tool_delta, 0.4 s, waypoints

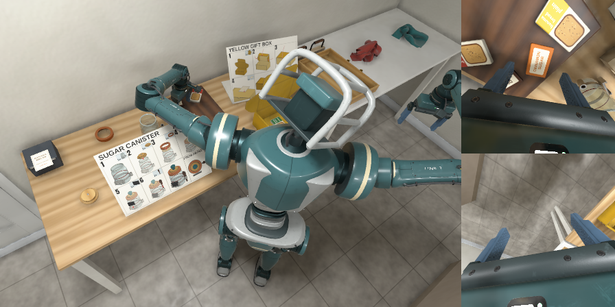R 747 758 695, 0 100 0, -97 0 22, 110. L -167 1051 1016, -1 100 1, -49 0 -87, 82. Base. Camera 1159, 6 82 57, 100 -7 0

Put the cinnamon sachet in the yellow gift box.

R500500500 L486501503500500499500 B500500500
